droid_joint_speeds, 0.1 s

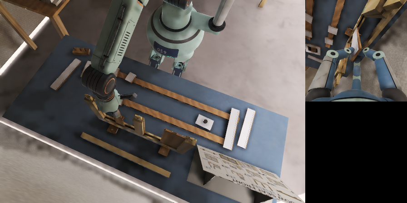R joints 6 33 86 0 54 -6, 550 -64 291, 0 -1 -100, 100 -1 0, 5, tips 0 -13 146, 7 7 144, -6 7 144. Torso joints 301. Base. Camera 742 167 1026, -36 -12 -92, -38 92 3

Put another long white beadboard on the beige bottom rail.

[0.00, -0.10, -0.04, 0.00, 0.14, 0.00, 1.00, 0.000, 0.000, 0.000, 0.000, 0.000, 0.000, 0.000, 0.000, 0.000, 0.000, 0.000, 0.000, 0.00]
